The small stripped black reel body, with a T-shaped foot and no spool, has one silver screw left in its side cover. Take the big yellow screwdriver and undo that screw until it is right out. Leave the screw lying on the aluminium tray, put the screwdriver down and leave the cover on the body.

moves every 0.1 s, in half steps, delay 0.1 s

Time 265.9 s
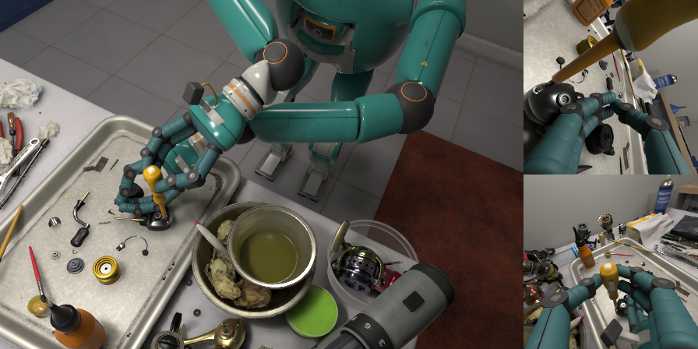C554 R473617333428547448445508583017t500482645i512515646m488516646e483584431 L455649340421536450446420526000t500508645i512499645m488498646e575620378

R502504499m500489496
hold
R499500498499500503500
R499500498
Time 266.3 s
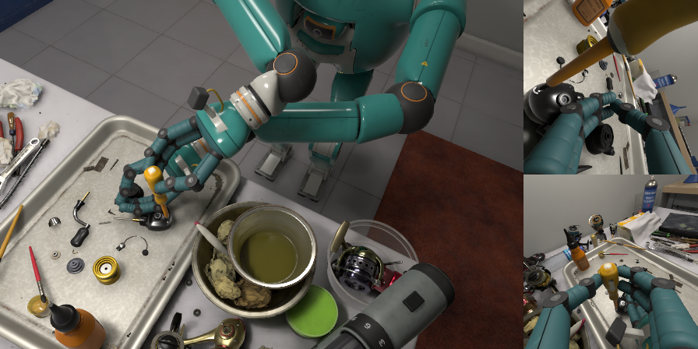C554 R473618333424547455453508588017t500482645i512515646m488516646e490587429 L455649340421536450446420526000t500508644i512499645m488498646e575620378

R500500500500500500500
R497500499
R496502497
R498506496501500497500
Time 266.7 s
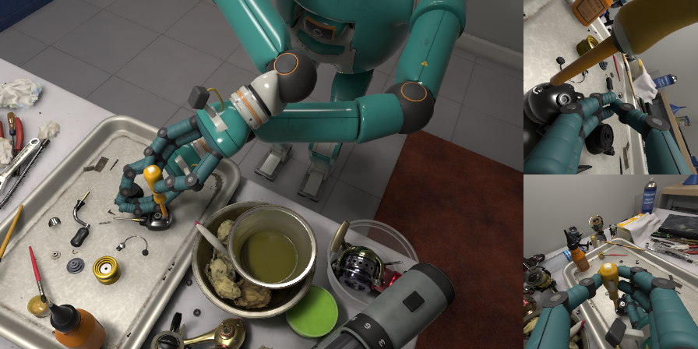C554 R473617333424546455453508588017t500482645i512515646m488516646e490587429 L455649340421536450446420526000t500508644i512499645m488498646e575620378

R498508496
R499508498
hold
R499508498t500517493i500485494m500488496
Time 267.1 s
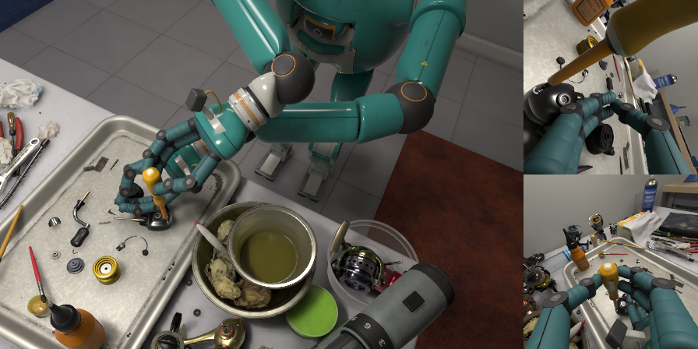C554 R473618333424547455453508588017t500482645i512515646m488516646e490588429 L455649340421536450446420527000t500508644i512499645m488498646e575620378

Rt500520491i500483493m500486494
Rt500522490i500482492m500484494
Rt500523489i500481491m500483493
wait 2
R500502500
R503498501
hold
R499500498t500518492i500484493m500487495
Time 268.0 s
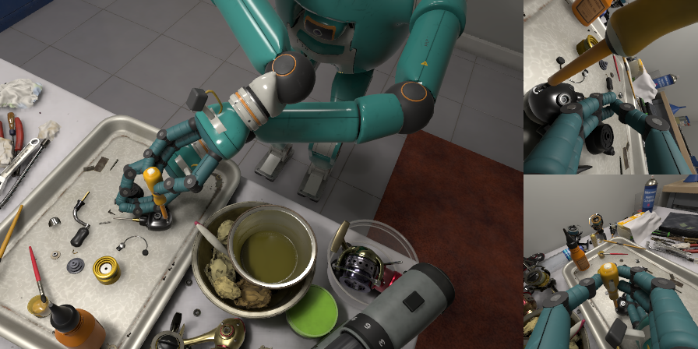C554 R473618333424547455453508588016t500482645i512515646m488516646e490587429 L455649340421536450446420527000t500508644i512499645m488498646e575620378

R499504498t500516494i500486495m500489496
R499506498
R500506500
R500508500t500517493i500485494m500488496
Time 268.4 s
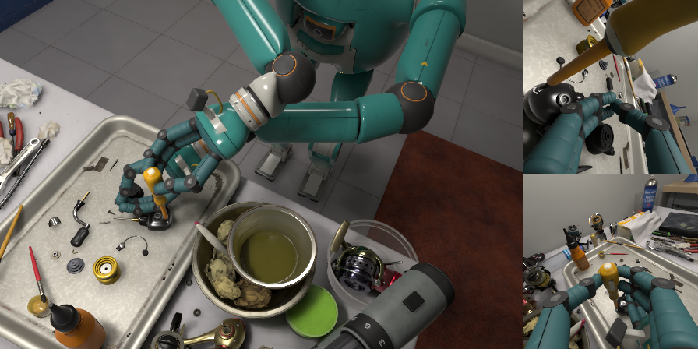C554 R473618333424547455453508588017t500482645i512515646m488516646e490587429 L455649340421536450446420527000t500508644i512499645m488498646e575620378

Rt500520491i500483493m500486495
Rt500522490i500482492m500484494
Rt500523489i500481491
Lt500498500
hold
R499502498
R499494498 Lt500498499
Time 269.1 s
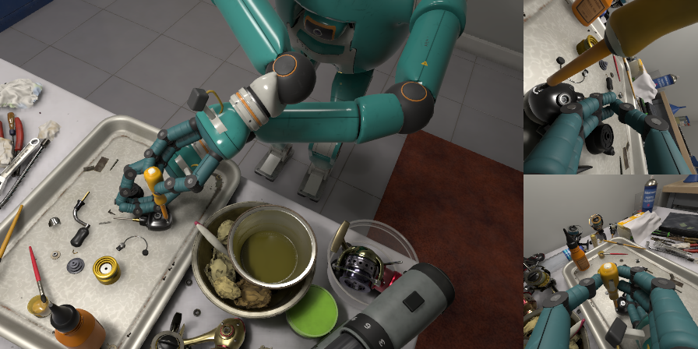C554 R473618333424547455453508588016t500482645i512515646m488516646e490587429 L455649340421536450446420527000t500507645i512499645m488498646e575620378

R499490498
R497486499t500518492i500484493m500487495
Rt500516494i500486495m500489496
hold
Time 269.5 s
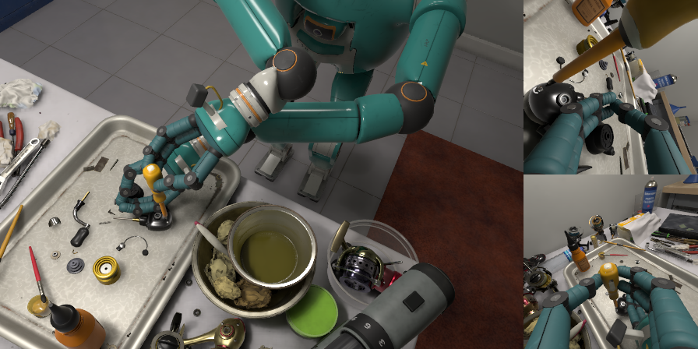C554 R473616333424547455453508588017t500482645i512515646m488516646e490587429 L455649340421536450446420527000t500507645i512499645m488498646e575620378

hold
R499500498
R499504498
R502510499
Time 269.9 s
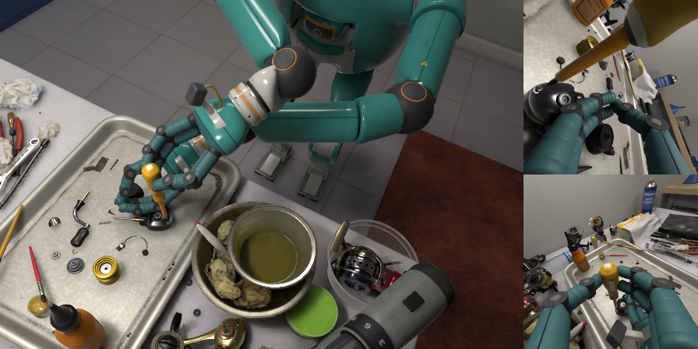C554 R473616333424547455453508588017t500482645i512515646m488516646e490586429 L455649340421536450446420526000t500507645i512499645m488498646e575620378

R502512499
hold
R500502500
hold
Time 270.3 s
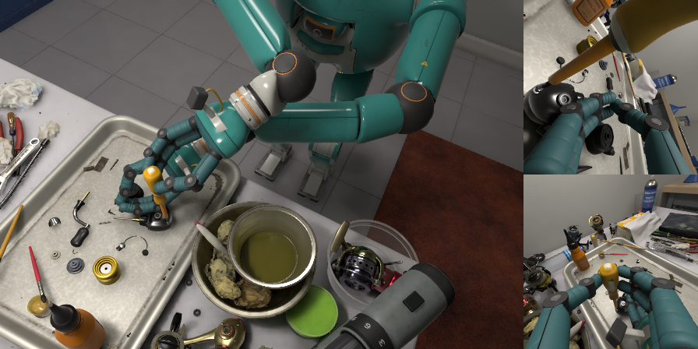C554 R473618333424547455453508588017t500482645i512515646m488516646e490587429 L455649340421536450446420526000t500507645i512499645m488498646e575620378

hold
R500502500502500499500
R502502499
R501504497
Lt500499499
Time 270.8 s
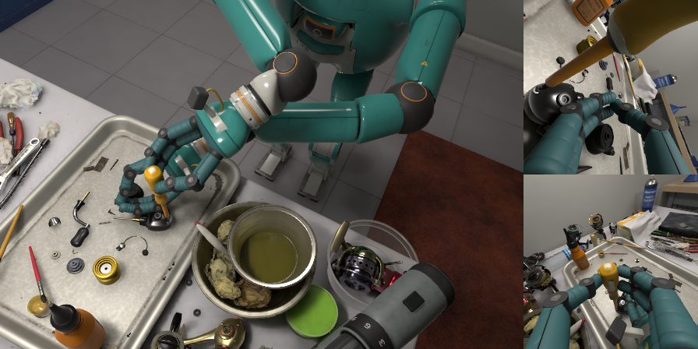C554 R473618333424548455453507588017t500482645i512515646m488516646e490587429 L455649340421536450446420526000t500507645i512499645m488498646e575620378

R499506498
R500506500
R500508500
Rt500518493i500485494
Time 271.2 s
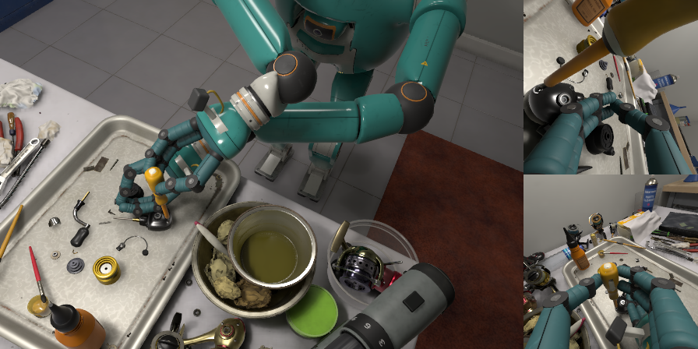C554 R473618333424547455453508588017t500482645i512515646m488516646e490587429 L455649340421536450446420527000t500508644i512499645m488498646e575620378

Rt500520491i500483493m500487495
Rt500522490i500481492m500485494
Rt500523489i500480491m500484493
hold
R499508498502498499500
R497508499502484499500
R496508500502468499500
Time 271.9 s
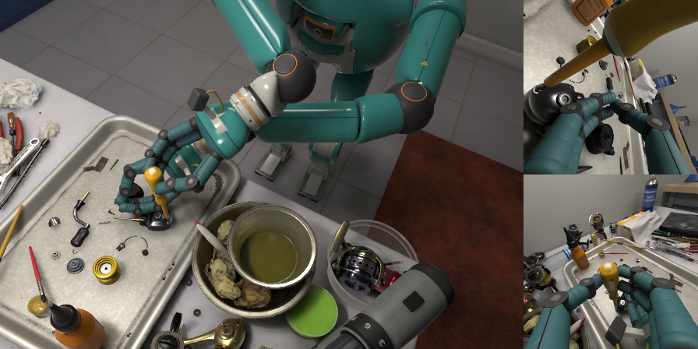C554 R473618333425547454451507587016t500482645i512515646m488516646e490587429 L455649340421536450446420527000t500508644i512499645m488498646e575620378

R492508502501462497500
R495508503501460497500
R496508502502460499500
R496508502502460499500
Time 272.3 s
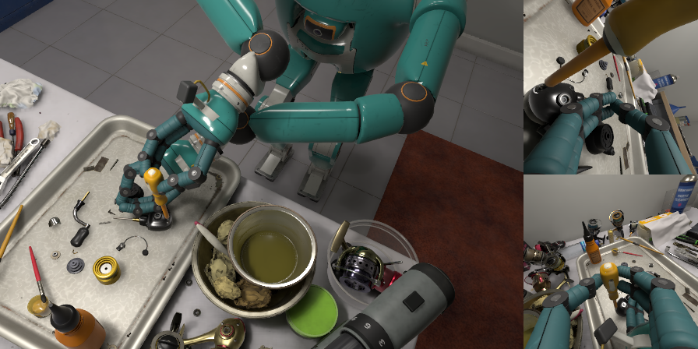C554 R473618333441547434429508570016t500482645i512515646m488516646e473582435 L455649340421536450446420527000t500508644i512499645m488498646e575620378

R496508500502460499500
R494508501502460499500e443494538
R494508501502460499500e448496538
R496508500502460499500
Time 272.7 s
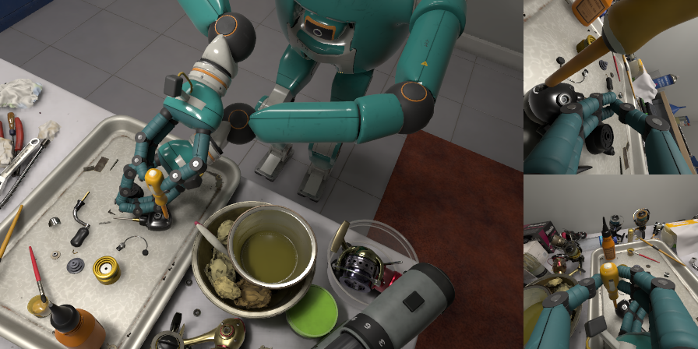C554 R472618333463547420412507546016t500482645i512515646m488516646e460580443 L455649340421536450446420527000t500508644i512499645m488498646e575620378

R495508498502460499500 Lt500498500
R496508500502460499500
R496510500502460499500
R496510500502460499500 Lt500498499
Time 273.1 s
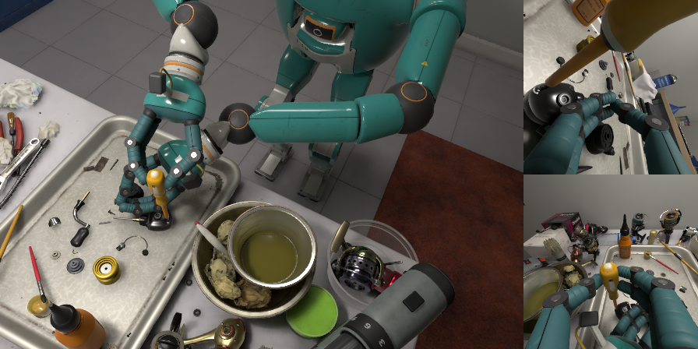C554 R472618333487548413402507518016t500482645i512515646m488516646e450581451 L455649340421536450446420527000t500507645i512499645m488498646e575620378

R495510498502462499500
R495510498502464499500
R496508497500476500500e494502506
hold
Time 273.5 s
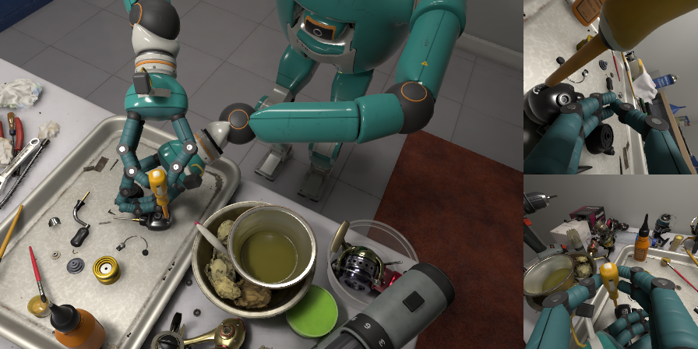C554 R472618333511548413401508492016t500482645i512515646m488516646e446582455 L455649340421536450446420527000t500507645i512499645m488498646e575620378

R500508500
hold
hold
R499502498
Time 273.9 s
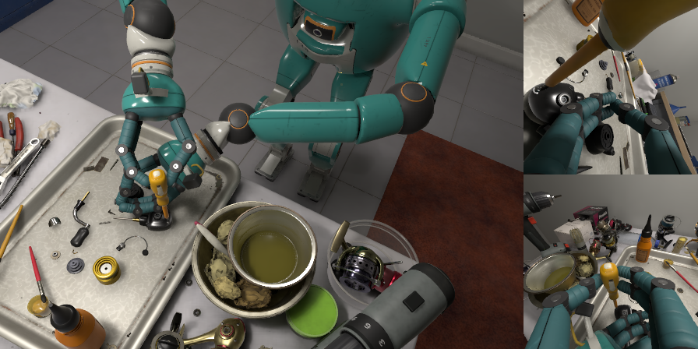C554 R472618333512547413401507490016t500482645i512515646m488516646e446581455 L455649340421536450446420527000t500507645i512499645m488498646e575620378

R499496498
R499490498t500521490i500482492m500486495
R499486498t500516494i500486494m500490497
hold
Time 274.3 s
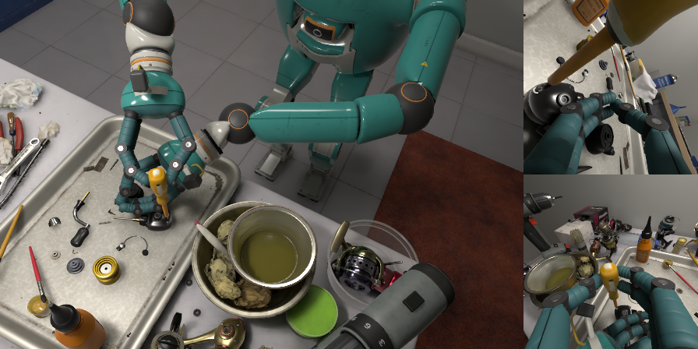C554 R472616333513548413401507490017t500482645i512515646m488516646e446581455 L455649340421536450446420526000t500507645i512499645m488498646e575620378

hold
hold
R500508500502516499500e503502496
R502510499502530499500e510498490
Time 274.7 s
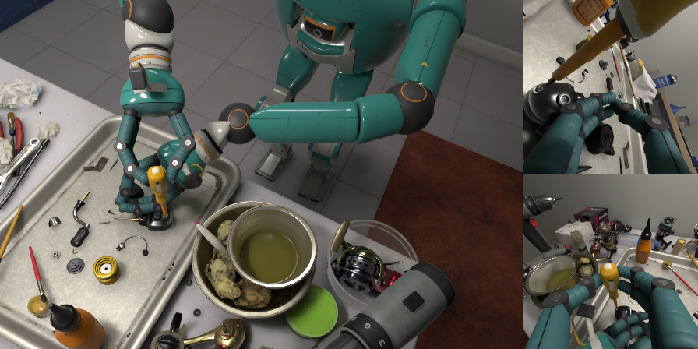C554 R472616333511548413401507491017t500482645i512515646m488516646e446581455 L455649340421536450446420526000t500507645i512499645m488498646e575620378

R504506498500536500500t500517493i500485494m500488496e518494483
R504500498498538501500t500516493i500486494m500489496
R504500498498538501500
R504500498500538500500t500517493i500485494
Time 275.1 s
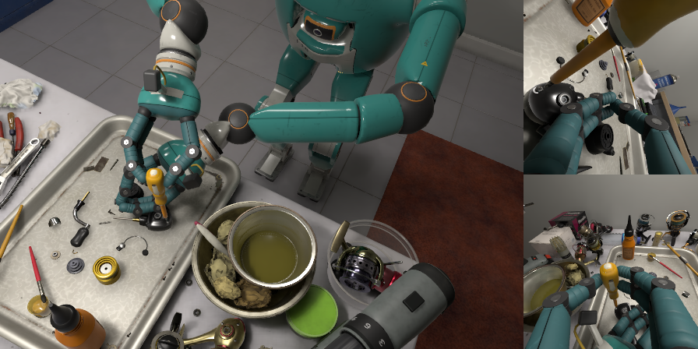C554 R472617333487548413402508518017t500482645i512515646m488516646e449580452 L455649340421536450446420526000t500507645i512499645m488498646e575620378

R502500499500538500500t500516493i500486494
R504500498500536500500
R504502498500536500500
R504502498501538502500
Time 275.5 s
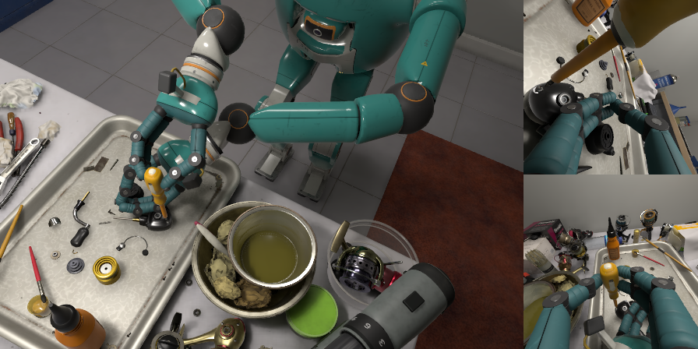C554 R472617333464548420411508545017t500482645i512515646m488516646e457579446 L455649340421536450446420526000t500507645i512499645m488498646e575620378

R504502498501538502500
R504502498500536500500t500517493i500485494m500488496
R504502498500536500500t500516493m500489496
R503500496500538500500
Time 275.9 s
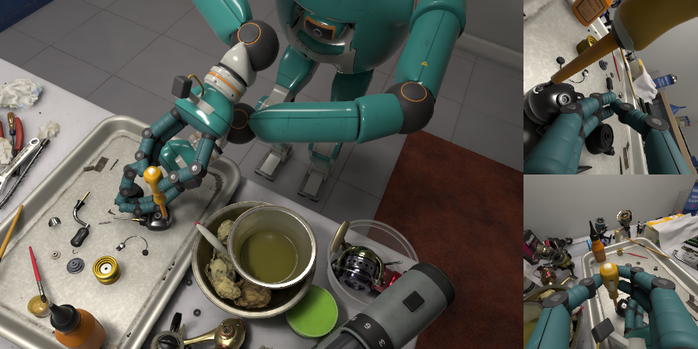C554 R472617333443548433427508568017t500482645i512515646m488516646e468580438 L455649340422536450446420526000t500507645i512499645m488498646e575620378

R504500495500538500500
R503502496501536502500
R504504498501526502500i500486494
R502504499500518500500
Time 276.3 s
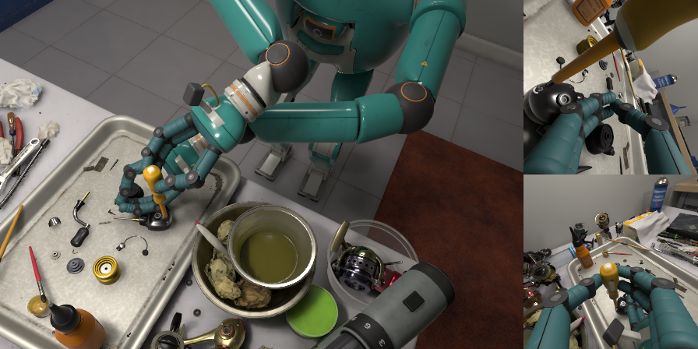C554 R473617333427548451448507585017t500482645i512515646m488516646e484585431 L455649340421536450446420526000t500507645i512499645m488498646e575620378

R500502500
Lt500499499
hold
hold
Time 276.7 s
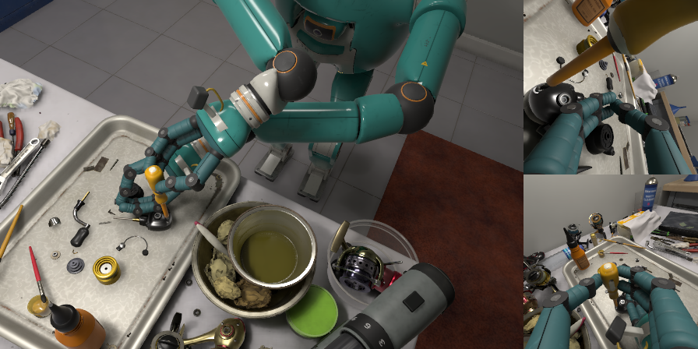C554 R473617333425548455453507588017t500482645i512515646m488516646e490587429 L455649340421536450446420526000t500508644i512499645m488498646e575620378

R498502496501500497500
R497502495503500496500
R497504495
R499504498
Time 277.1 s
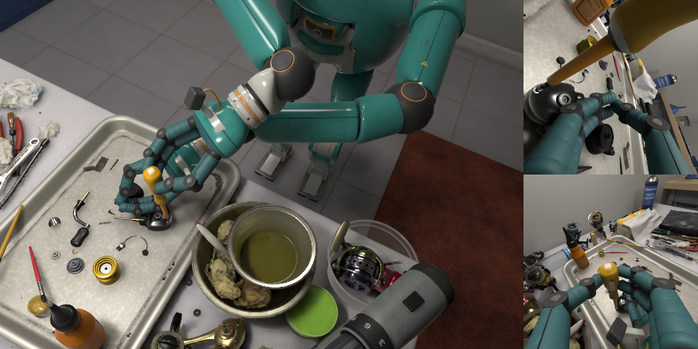C554 R473618333425550456453507588017t500482645i512515646m488516646e490587429 L455649340421536450446420526000t500508644i512499645m488498646e575620378

R500506500
R499506498
R499506498
R499508498
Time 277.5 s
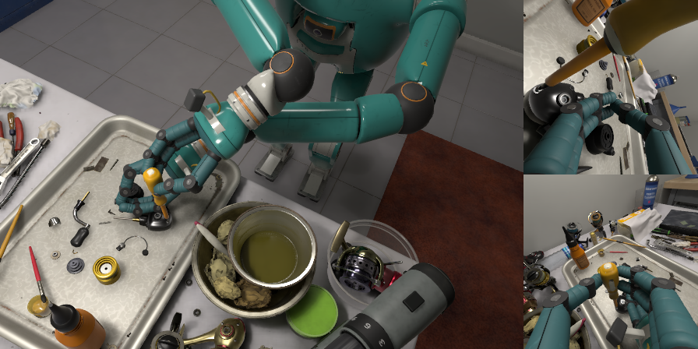C554 R473618333425550456453507588017t500482645i512515646m488516646e490588428 L455649340421536450446420527000t500508644i512499645m488498646e575620378

Rt500518492i500484493m500487495
R499508498501500497500t500521490i500482492m500485494
Rt500523489i500480491m500484493
hold
R499508498500498500500
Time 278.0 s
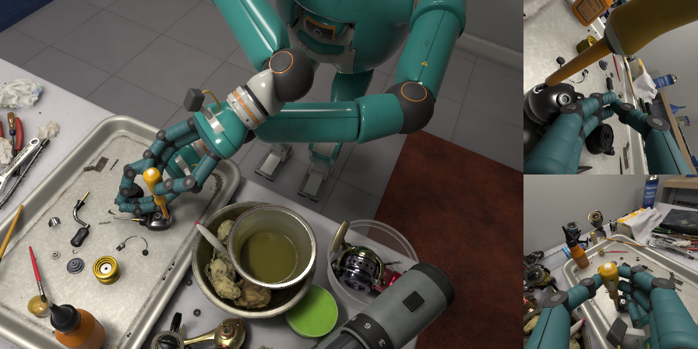C554 R473618333426550456453508588016t500482645i512515646m488516646e490588428 L455649340421536450446420527000t500508644i512499645m488498646e575620378

R497508499500484500500m500484494 Lt500498500
R496508502502468499500
R495508503502462499500
R496508502502462499500e428474535 Lt500498499
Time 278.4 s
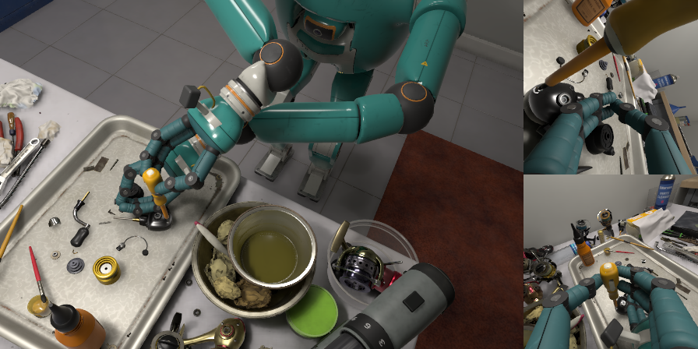C554 R472618333433550445440508580016t500482645i512515646m488516646e482584431 L455649340421536450446420527000t500508645i512499645m488498646e575620378

R496508502502460499500
R496508502502460499500
R496508500502460499500
R496508500502460499500
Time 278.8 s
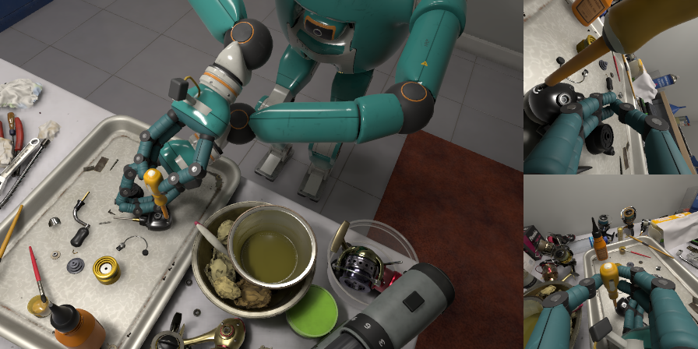C554 R472618333452549428420507559016t500482645i512515646m488516646e467580439 L455649340421536450446420527000t500507645i512499645m488498646e575620378

R494508501502460499500
R494508501502460499500
R496508500502460499500
R496508500502460499500
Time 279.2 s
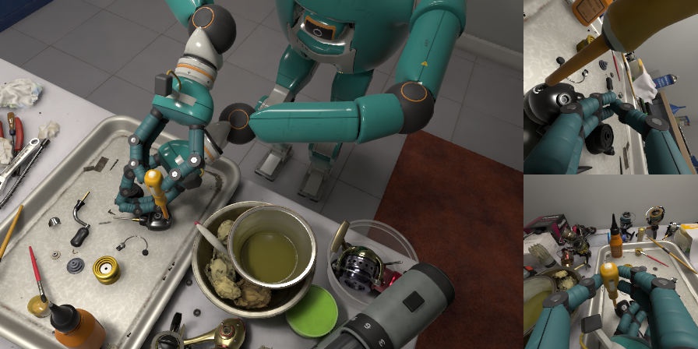C554 R472618333475550417406507533016t500482645i512515646m488516646e455580447 L455649340421536450446420527000t500507645i512499645m488498646e575620378

R496508500502460499500
R496510500502460499500
R496510500502460499500
R495510498502460499500
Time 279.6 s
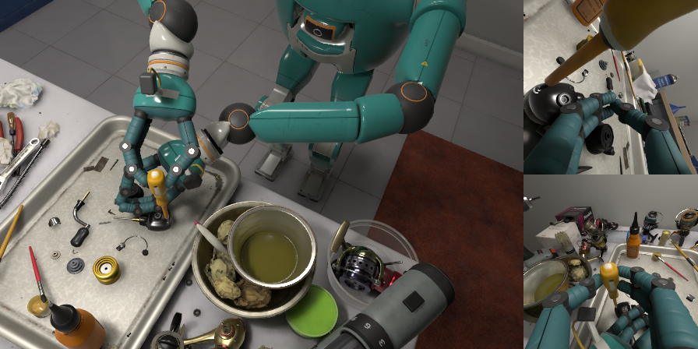C554 R472618333500550413400508504016t500482645i512515646m488516646e447582453 L455649340421536450446420527000t500507645i512499645m488498646e575620378

R496508497500462500500
R498508496500462500500e479558500
R496508497503462501500
R495508498503462501500
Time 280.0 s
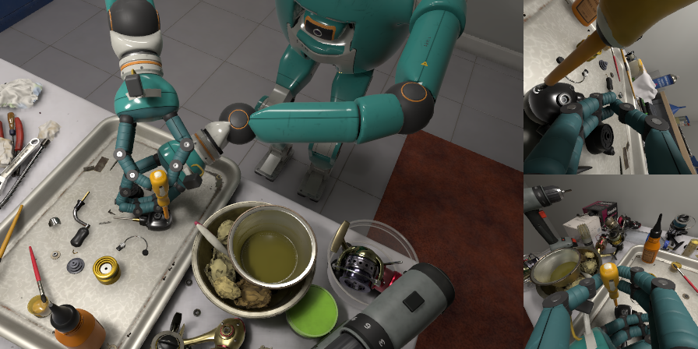C554 R472618333525550417403507476016t500482645i512515646m488516646e443589454 L455649340421536450446420527000t500507645i512499645m488498646e575620378

R499508498500460500500
R499508498500460500500
R498508496502460499500
R500508496502460499500
